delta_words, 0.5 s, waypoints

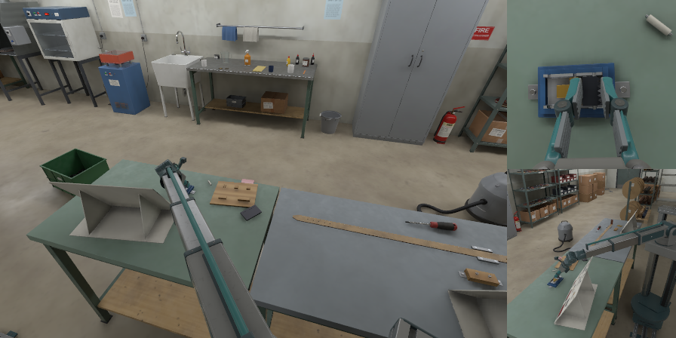R -358 816 1004, 7 81 58, 96 10 -26, 23. Base. Camera 1716, 0 58 81, 100 0 0

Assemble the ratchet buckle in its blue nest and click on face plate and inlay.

R down 9 tipaway 0 close 4 B500500500
